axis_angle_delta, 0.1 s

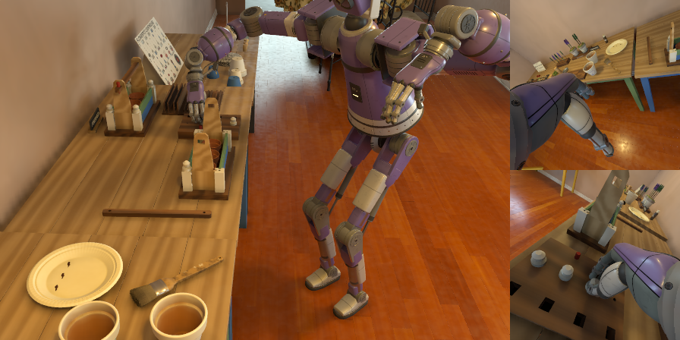R 439 -404 858, -12 7 -99, 59 81 -1, 13, tips 16 37 125, 22 64 125, 4 66 124, -13 74 122. L 342 442 1192, 0 0 -100, -100 0 0, 96, tips 15 12 123, 21 -106 124, 4 -106 125, -13 -107 122. Base. Camera 1213 1107 1663, -48 -70 -53, -83 55 1

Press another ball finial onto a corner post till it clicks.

right position: 0.1 0.0 0.9; gripper: 0.0; thumb: -0.1 1.8 -0.6; index: -0.1 -0.6 -0.2; middle: 0.1 -0.8 -0.3; ring: 0.0 0.0 0.0
left position: 0.0 0.0 0.0
base: 0.0 0.0 0.0
